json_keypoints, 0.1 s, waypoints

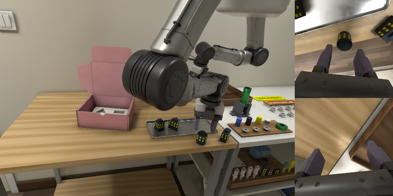R 200 -157 947, 21 -17 -96, -2 -99 17, 94. L 41 150 879, 0 0 -100, -95 -33 0, 49. Base. Camera -59 746 1239, 47 -78 -41, -84 -54 5
{"right": {"points": [174.3, -136.3, 1062.4, 201.1, -100.7, 937.2, 199.0, -213.0, 956.7]}, "left": {"points": [41.2, 149.6, 999.2, 9.0, 138.5, 879.2, 74.0, 160.9, 879.3]}, "base": [0.0, 0.0, 0.000]}

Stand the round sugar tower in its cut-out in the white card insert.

{"right": {"points": [174.4, -135.9, 1062.8, 201.3, -100.2, 937.7, 199.1, -212.5, 957.1]}, "left": {"points": [41.9, 144.7, 956.5, 11.8, 134.7, 836.4, 72.2, 155.2, 836.5]}, "base": [-0.1, -0.1, 0.000]}
